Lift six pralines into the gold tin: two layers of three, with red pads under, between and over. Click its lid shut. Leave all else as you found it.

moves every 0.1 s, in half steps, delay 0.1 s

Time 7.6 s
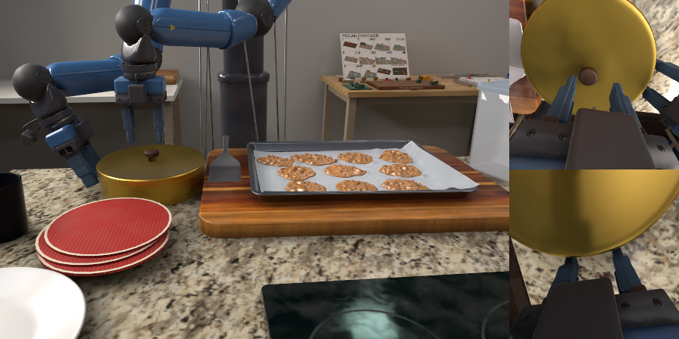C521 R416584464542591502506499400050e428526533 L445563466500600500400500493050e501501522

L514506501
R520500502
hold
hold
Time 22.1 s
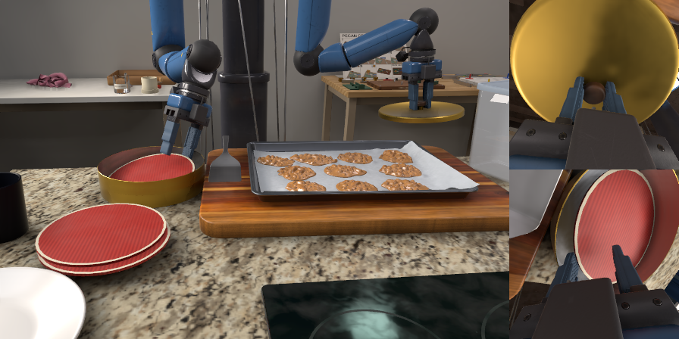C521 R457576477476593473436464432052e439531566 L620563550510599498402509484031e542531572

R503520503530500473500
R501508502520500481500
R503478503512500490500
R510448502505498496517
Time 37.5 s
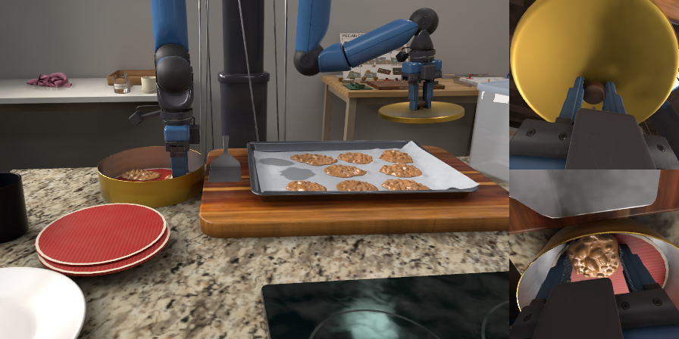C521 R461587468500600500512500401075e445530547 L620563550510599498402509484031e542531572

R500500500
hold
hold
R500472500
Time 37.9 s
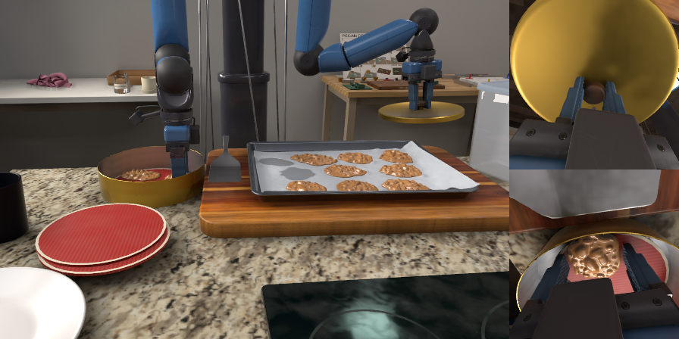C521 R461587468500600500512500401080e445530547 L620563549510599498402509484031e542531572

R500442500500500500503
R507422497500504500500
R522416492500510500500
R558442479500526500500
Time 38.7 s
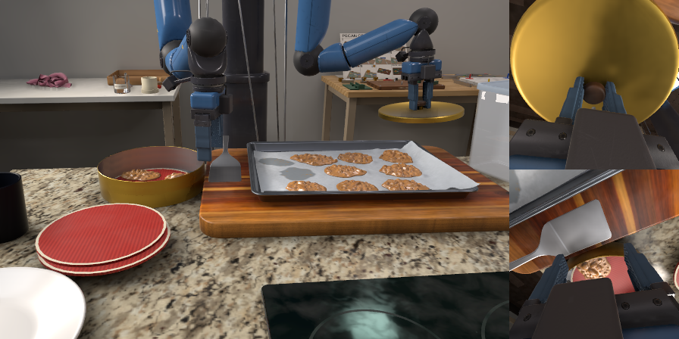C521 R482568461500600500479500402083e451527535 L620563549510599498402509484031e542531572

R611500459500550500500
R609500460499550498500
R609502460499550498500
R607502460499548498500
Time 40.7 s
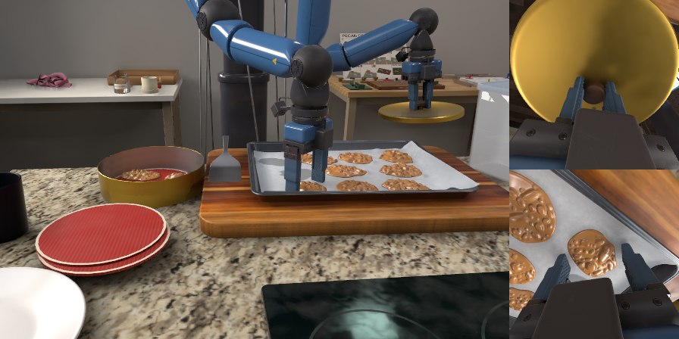C521 R528580444500600500434500425077e481503506 L620563549510599498402509484031e542531572

R502504499
R500502500500500500497
hold
R498502501500500500497
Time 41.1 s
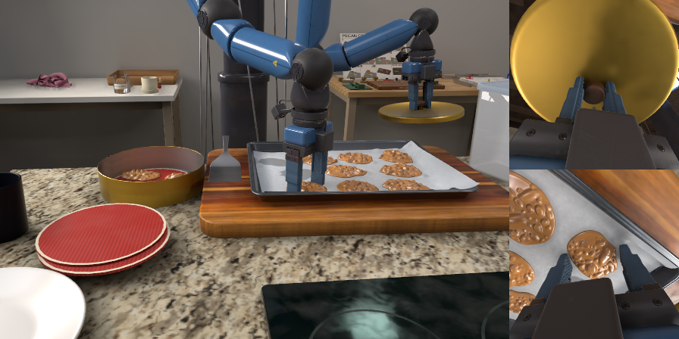C521 R528580443500600500434500425071e482502506 L620563550510599498402509484031e542531572

hold
R498502501500500500497
hold
R498502501500500500497
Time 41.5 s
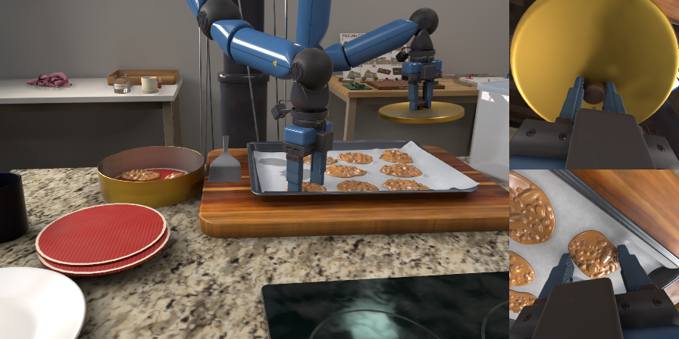C521 R528580443500600500434500425065e482502506 L620563550510599498402509484031e542531572

hold
R498502501500500500497
R498496501
R498472501500502500497
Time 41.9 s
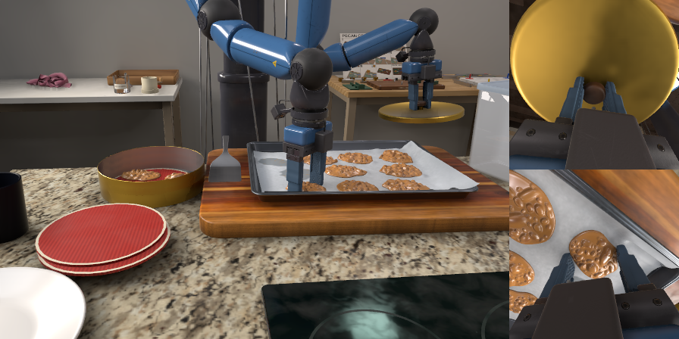C521 R528580444500600500434500425063e481503506 L620563549510599498402509484031e542531572

R492446499500504500497
R458440503500510500497
R421450507500520500497
R395472510500528500500
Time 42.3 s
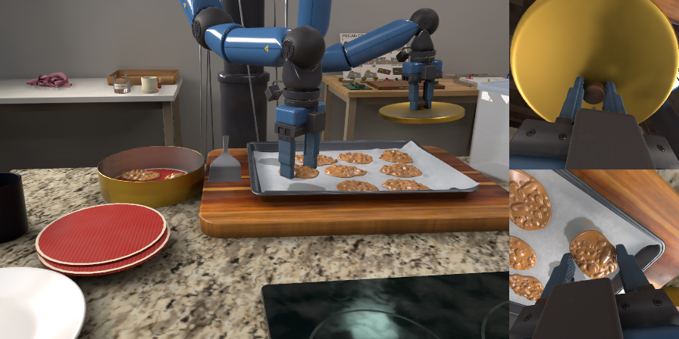C521 R522570444500600499430500429062e478507509 L621563549510600498402509484031e542531572

R380492510501530502500
R374502510501532502500
R375502508500532500500
R375502508500532500500
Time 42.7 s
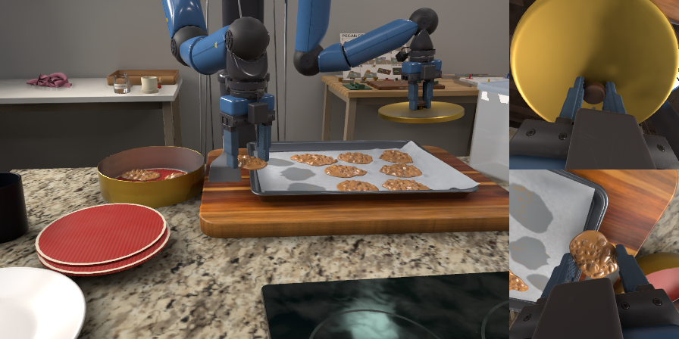C521 R492568446501600499414500449061e460520519 L620563549510599498402509484031e542531572

R377502510501534502500
R377502510501534502500
R374502510501532502500
R377502510501532502500
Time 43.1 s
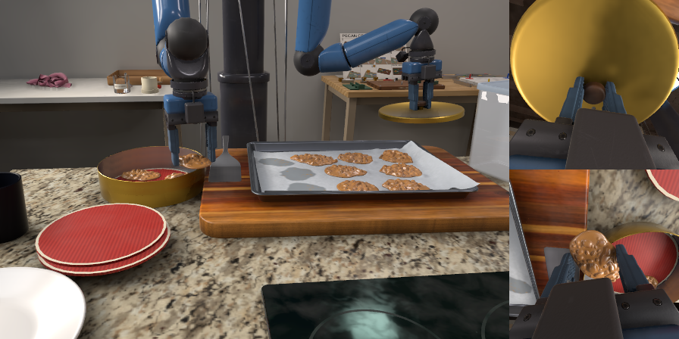C521 R469568448501600499405500470061e451524524 L620563549510600498402509484031e542531572

R384502509500530500500
R410502506500524500500
R437502505500518503500
R468500502
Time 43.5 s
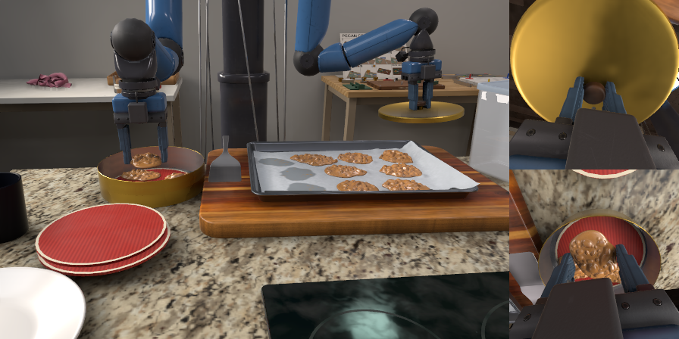C521 R446568450501600500401501489061e444526529 L620563549510599498402509484031e542531572

hold
R500498500500500500500
R500500500
R498504501
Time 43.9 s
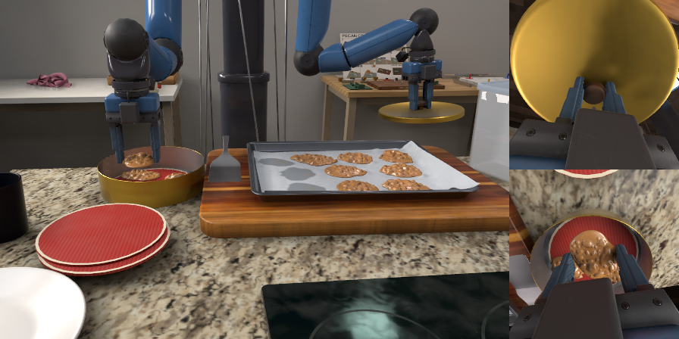C521 R444568450500600499400500492061e443526529 L620563549510599498402509484031e542531572

R498526501
R498552501
R501566502
R501566502
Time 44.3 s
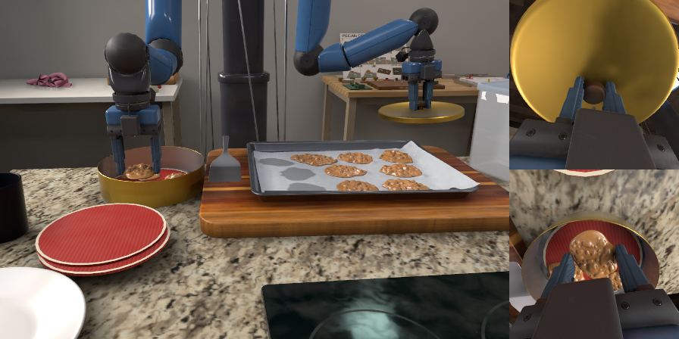C521 R444576451500600500400500492061e442526530 L620563549510599498402509484031e542531572

R500552500
R500532500500500500509
R500514500
hold
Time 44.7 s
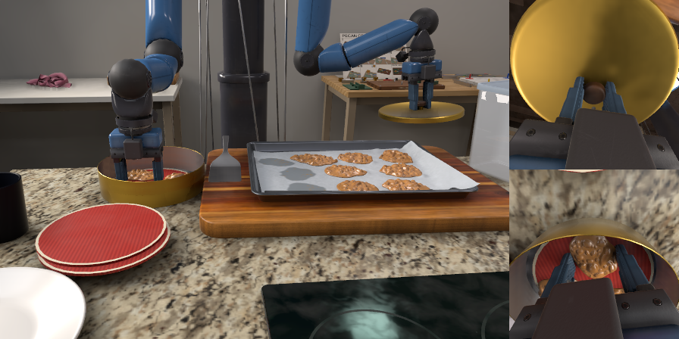C521 R444586451500600500400500492061e442526531 L620563549510599498402509484031e542531572

hold
hold
R500500500
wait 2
R500474500
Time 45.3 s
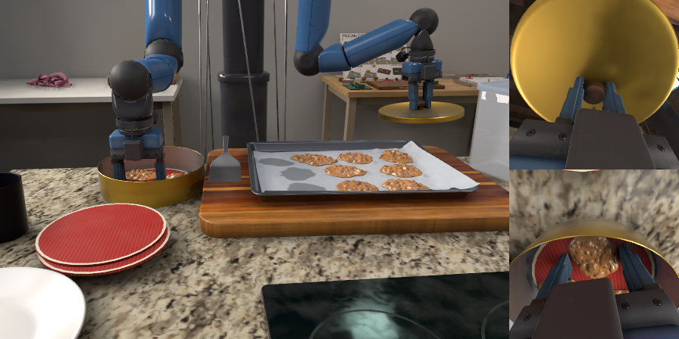C521 R444587451500600500400500492070e443526531 L620563549510599498402509484031e542531572

R500444500
R497422500499502498500
R495414497497508493497
R486434486490524478500
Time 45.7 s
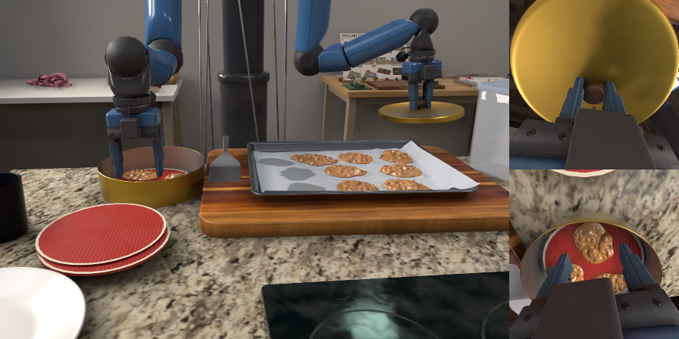C521 R443571450503600498400502494070e442526530 L620563549510599498402509484031e542531572

R477462472481540461500
R469482466477546452500
R467492465475548451500
R468494464475548451497
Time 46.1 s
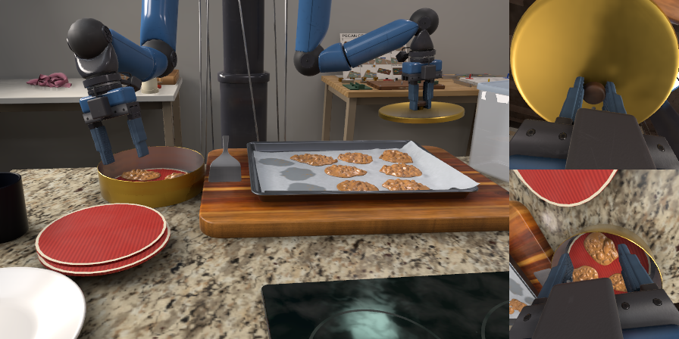C521 R437566443531592476410536524067e436527534 L620563549510599498402509484031e542531572

R467492462475548451500
R465492464475548451497
R464492462475550453500
R463494463477548452497
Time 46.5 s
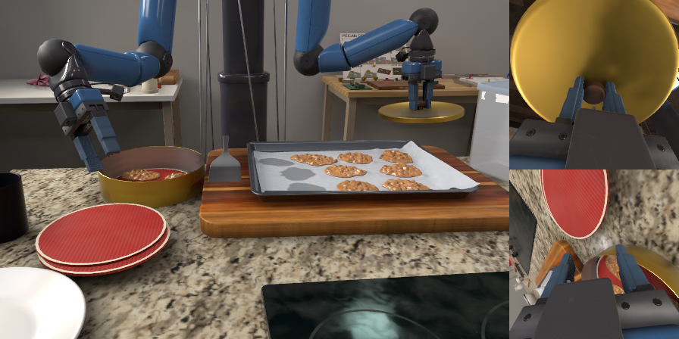C521 R431564436547573450438567540061e434528538 L620563549510599498402509484031e542531572

R465500464477544456500
R481526467483532470497
R497548471492518484500
R508552475496508495497
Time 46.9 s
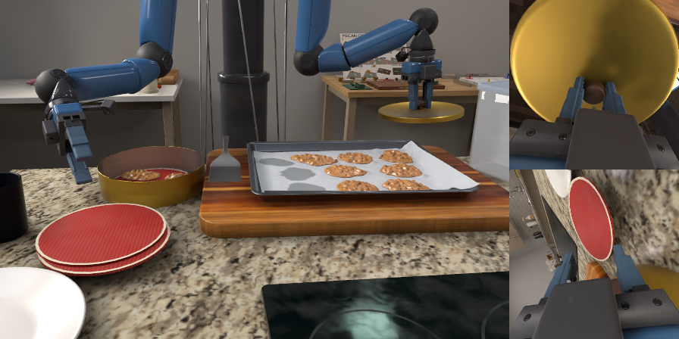C521 R425567429547551428472586542055e433529542 L620563550510599498402509484031e542531572

R510544481
R506526492500500500497
hold
R501500502500500500497
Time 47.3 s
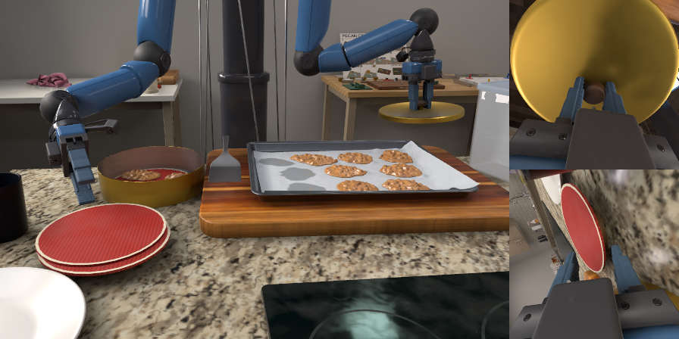C521 R426575425546550426474587542049e433528539 L620563549510599498402509484031e542531572

hold
R500500500500500500497
hold
R500500500501500502497
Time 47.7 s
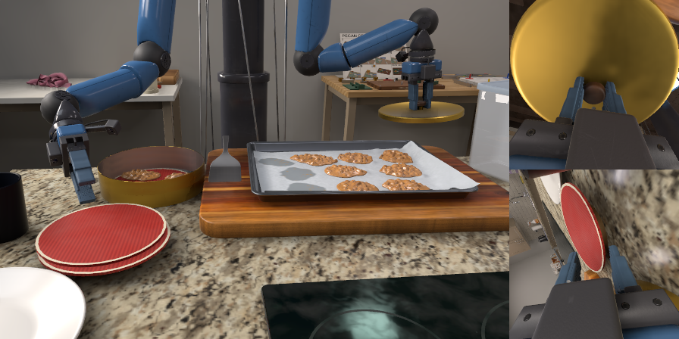C521 R427575425546549426474587542043e433528539 L620563550510599498402509484031e542531572

hold
R500498500500498500497
hold
R498500501500500500497
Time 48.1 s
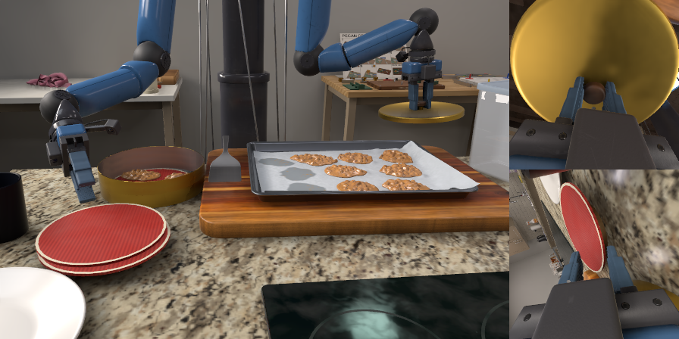C521 R427575425546550427473587542037e432528539 L620563549510599498402509484031e542531572

hold
R500500500500500500497
hold
R500500500500500500495
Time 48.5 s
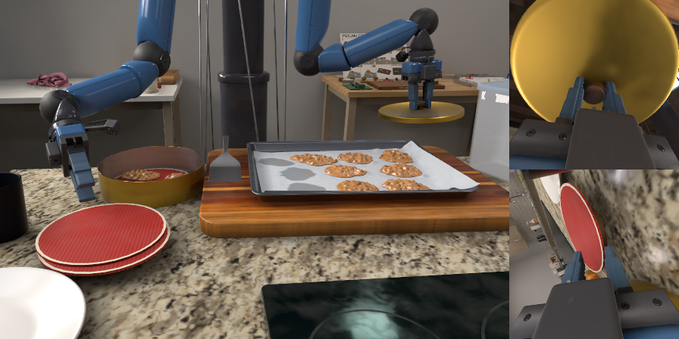C521 R427575425546550427473587542031e432528539 L620563549510599498402509484031e542531572

R505508493
R513518487
R516520482
R515518480
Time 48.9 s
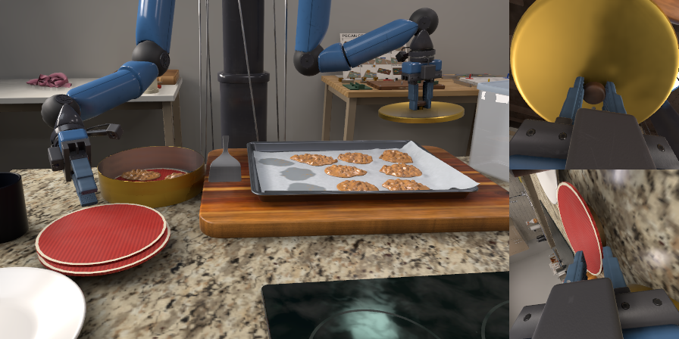C521 R429578423546550427473587542026e432528537 L620563550510599498402509484031e542531572

R512514480
R512512483
R508496488496500498500
R502476496492500496500
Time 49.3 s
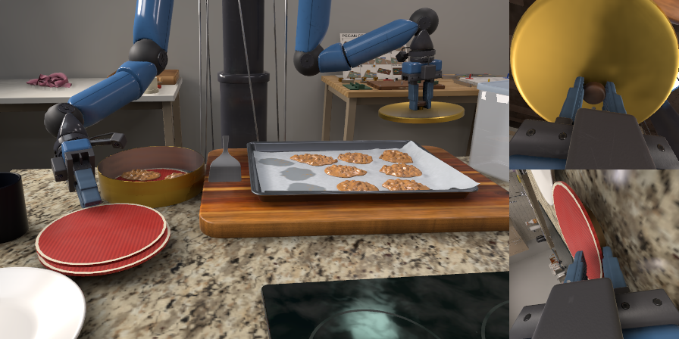C521 R431580419547549426474587541026e432527533 L620563549510599498402509484031e542531572

R500458500488500492500
R503448497483500488500
R503446495480500488500
R502452496483500488500
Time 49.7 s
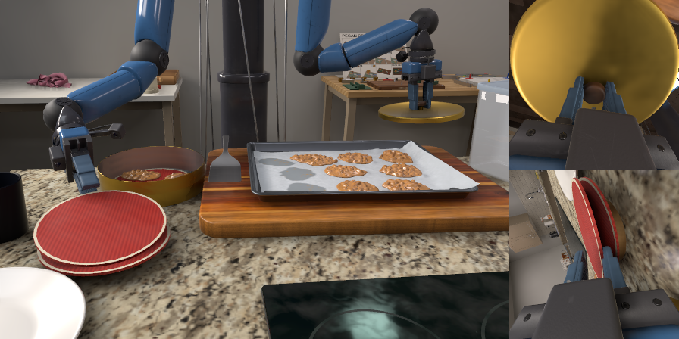C521 R432569418550536421481593531026e432527536 L620563550510599498402509484031e542531572

R500470497489500493500
R500488500
hold
R500500500499500498474
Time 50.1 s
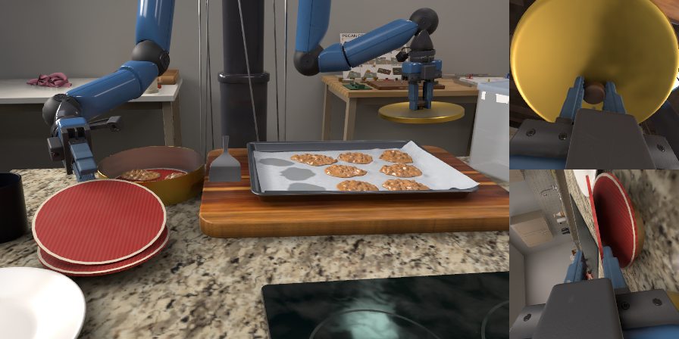C521 R432565418551531420483595526026e432528537 L620563549510599498402509484031e542531572

hold
hold
hold
hold
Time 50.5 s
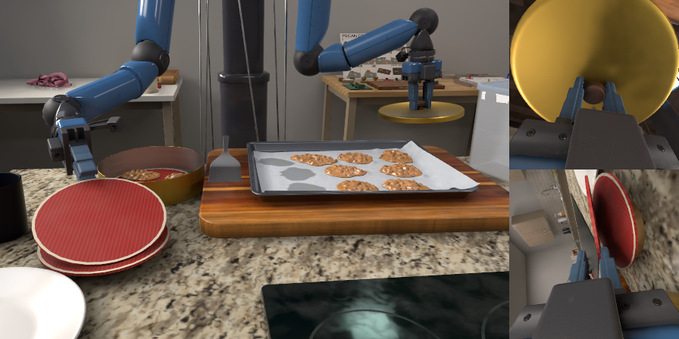C521 R432565418551530419484595526005e432528536 L620563549510599498402509484031e542531572

hold
hold
hold
R496476508
R492452519
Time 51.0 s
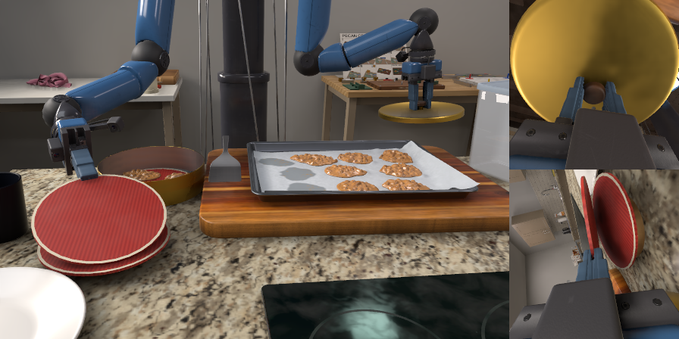C521 R432563418551530419484595526003e433528537 L620563549510599498402509484031e542531572

R493448545501496502500
R496454571501490502500
R498470587501486502500
R502486594503484503500
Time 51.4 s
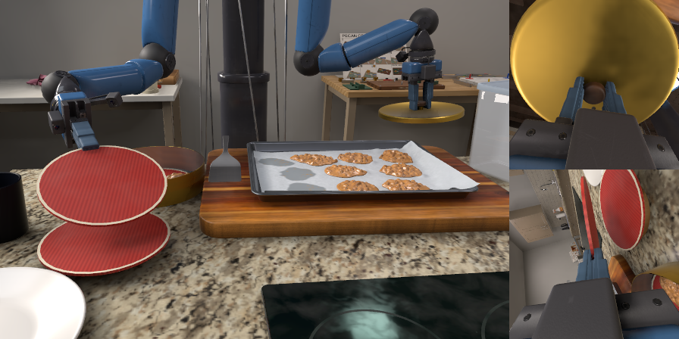C521 R430554432555532423481595526003e436530548 L620563549510599498402509484031e542531572

R504492597503484503500
R503494598504482502500
R503494598504482502500
R505492599503482503500
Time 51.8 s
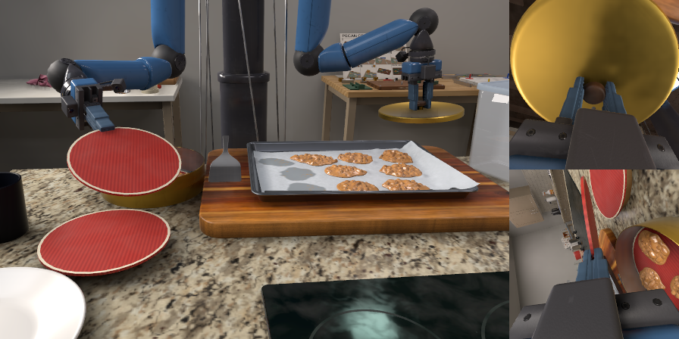C521 R431552451562535430476594526003e440531557 L620563549510599498402509484031e542531572

R505492599503484503500
R503494593504484502500
R502496576503486500500
R502496553501490502500
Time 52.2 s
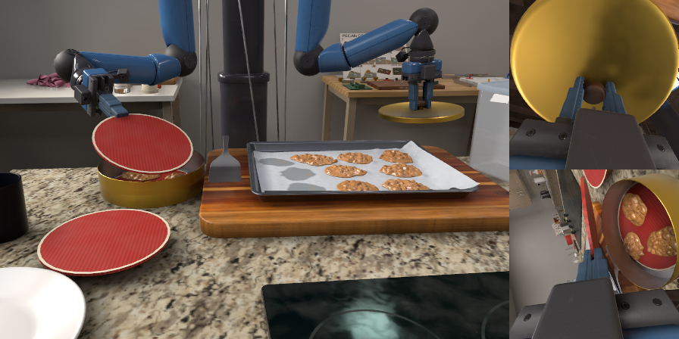C521 R432551474569538439471592525003e448531565 L620563550510599498402509484031e542531572

R501498527500494500500
R501500507500496500500
hold
R500500500
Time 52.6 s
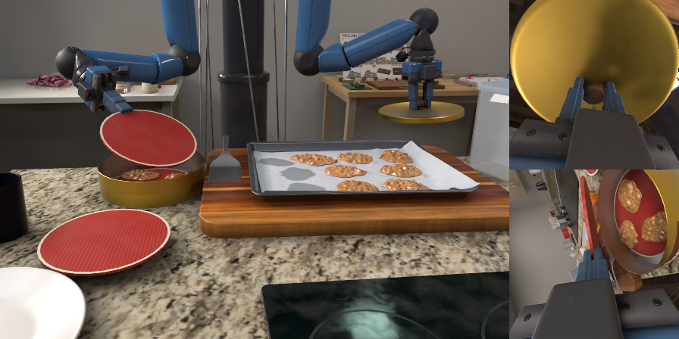C521 R432551477571539441470592525003e449531566 L620563549510599498402509484031e542531572

R500502500
R501520502
R503540500501500502500
R505548496
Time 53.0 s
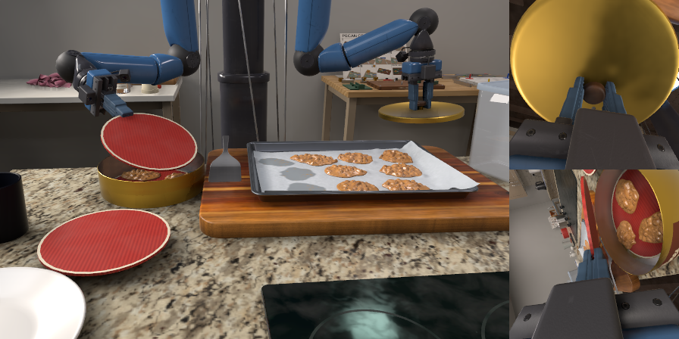C521 R432554477571539441470592525003e449531566 L620563550510599498402509484031e542531572

R505546493503500503500
R505536493
R505526496503502503540
R503514497503500503540
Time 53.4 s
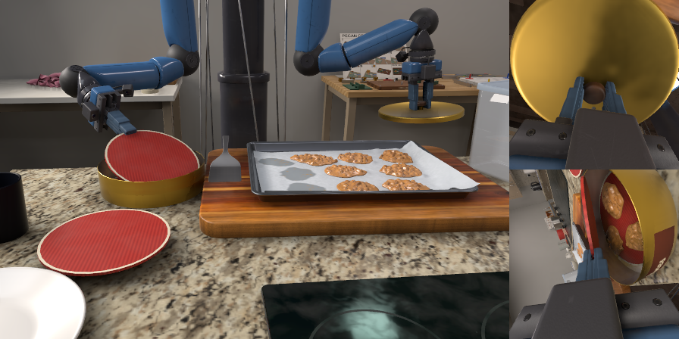C521 R433563476570541442468591527003e449531566 L620563549510599498402509484031e542531572

R503504500501500502540
R500500500500500500540
R498500501500500500526
hold
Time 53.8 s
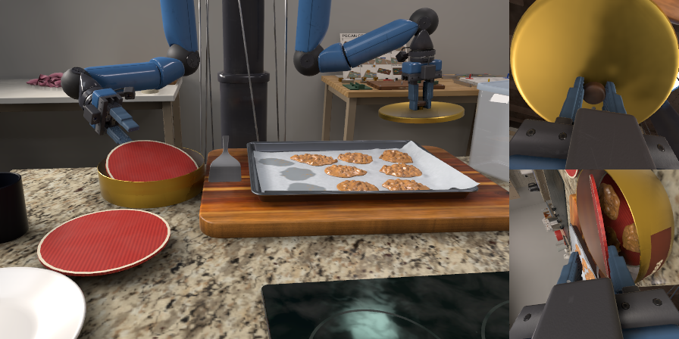C521 R434564476570542442467591527052e449531566 L620563550510599498402509484031e542531572

R500500500
hold
hold
R502506499509500511500
R503514497518500522500
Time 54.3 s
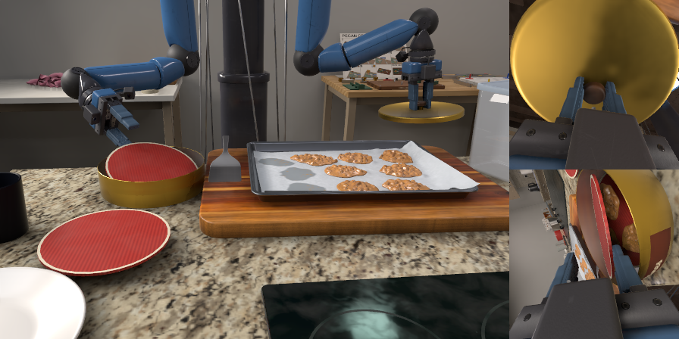C521 R434564476569544443467590528051e449531566 L620563549510599498402509484031e542531572

R505522496525500531500
R505526496532500539500
R503526497534500542500
R502526499534500542500
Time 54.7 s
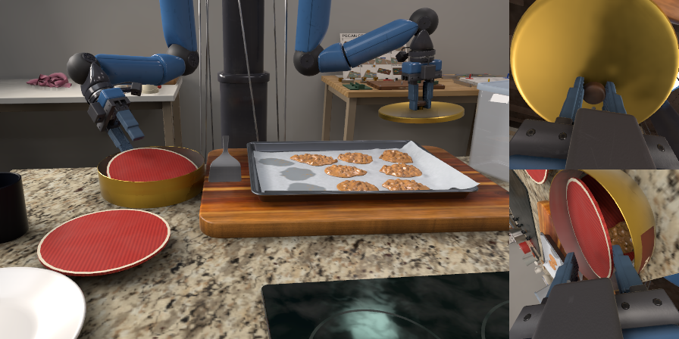C521 R435570475552574457443567547051e447531568 L620563550510599498402509484031e542531572

R500526500534500542500
R497526500534500542500
R497528503533500540500
R495526504532500539500
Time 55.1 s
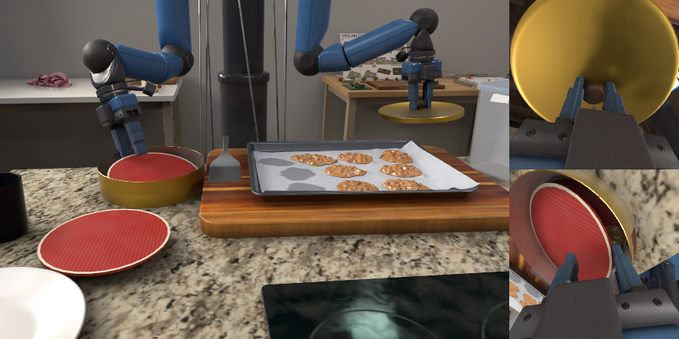C521 R435576475528593477428536559051e444531565 L620563550510599498402509484031e542531572

R495520504525500531500
R497508503518500522500
R498480501509500511500
R507454502503498503540
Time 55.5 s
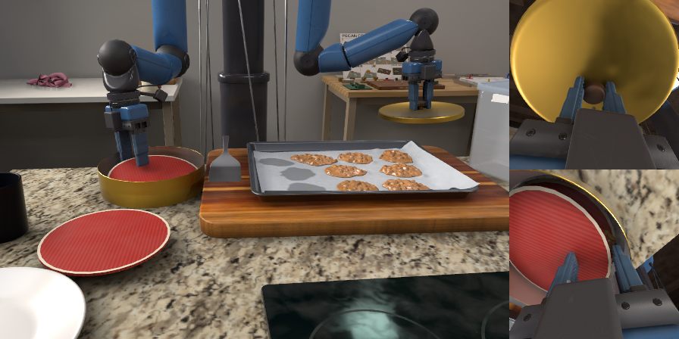C521 R434577476507600494423509564051e442531557 L620563549510599498402509484031e542531572

R535444505501482502540
R569452509501466502540
R596474510500454503534
R611494513500446503500
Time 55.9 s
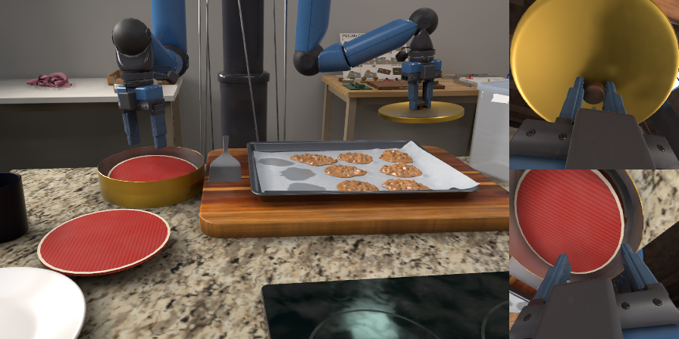C521 R444568477506600495413508549081e442531556 L620563550510599498402509484031e542531572

R617502513501444502500
R617502513500444500500
R615502515498442501500
R614502513498442501500
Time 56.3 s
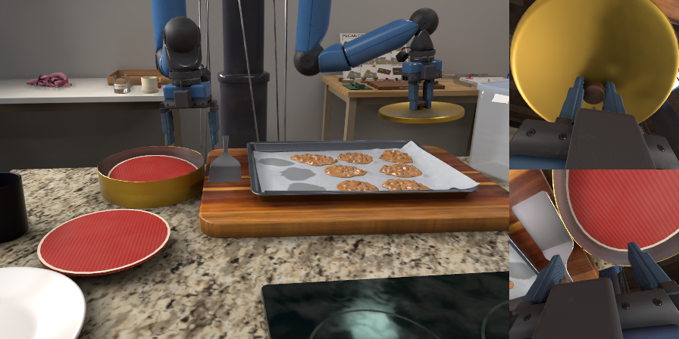C521 R473568480505600497400505503094e444531554 L620563549510599498402509484031e542531572

R615502512501444502500
R617502511501444502500
R615502512500444500500
R617502513500444500500
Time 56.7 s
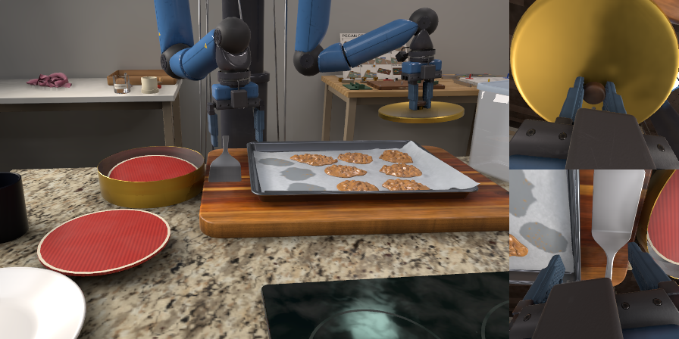C521 R498568482503600499408502461094e452530546 L620563549510599498402509484031e542531572

R617502513500442503500
R615502512500442503500
R613502512500446500500
R604502511500450500500
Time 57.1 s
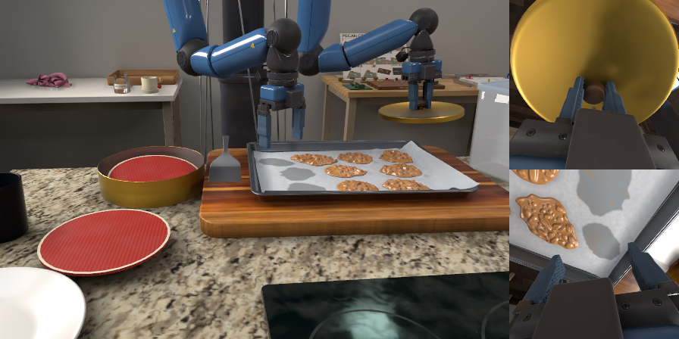C521 R524569485501600499433500426094e465525538 L620563549510599498402509484031e542531572

R582500508500460500500
R556500506500472500500
R528500503500484500500
hold
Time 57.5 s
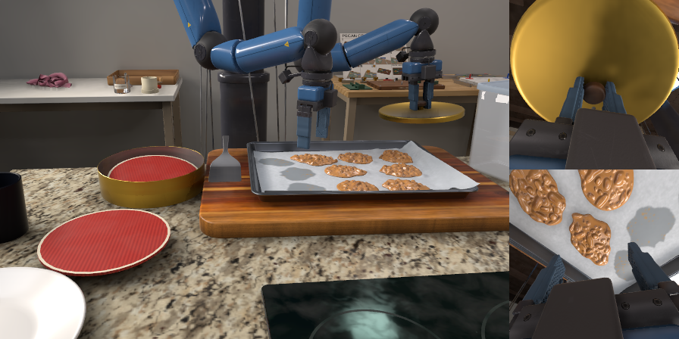C521 R537569487499600500451499413094e474522535 L620563549510599498402509484031e542531572

hold
hold
hold
hold
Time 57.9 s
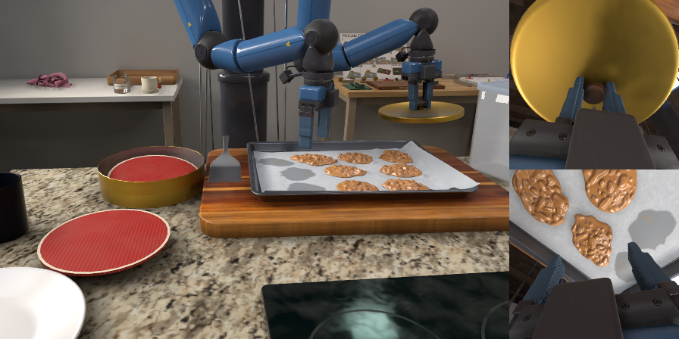C521 R537569486500600499451499413094e474522535 L620563549510599498402509484031e542531572

R502524499500500500497
R503548497
R500550497
R499538498
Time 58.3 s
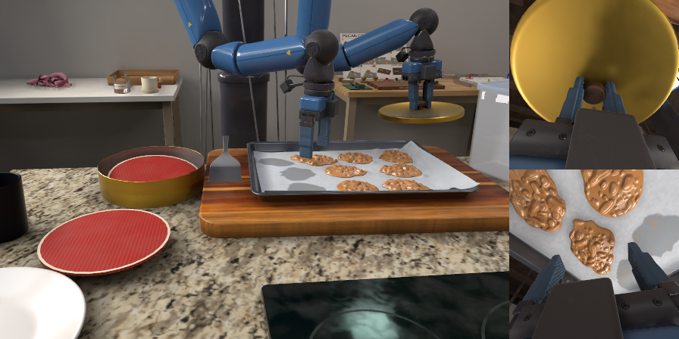C521 R538577486499600500451499413091e474522535 L620563549510599498402509484031e542531572

R498524501499500498497
R500512500
R500506500500500500497
hold
